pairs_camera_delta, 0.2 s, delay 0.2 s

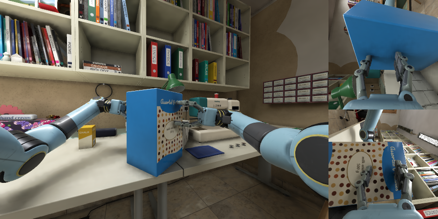R 49 12 404, -98 -12 -17, 13 -99 -6, 60. L -107 5 496, 96 13 -24, -14 99 -6, 60. Head 23 1. Camera 217, 0 -100 -2

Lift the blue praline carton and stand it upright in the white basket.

R: position x=-6 y=+0 z=+4 rotation rx=+0.0 ry=+0.0 rz=-0.1 | L: position x=+6 y=+0 z=-5 rotation rx=-0.1 ry=-0.1 rz=+0.0 grip=-3 | head pan=+0.0 tilt=+0.1
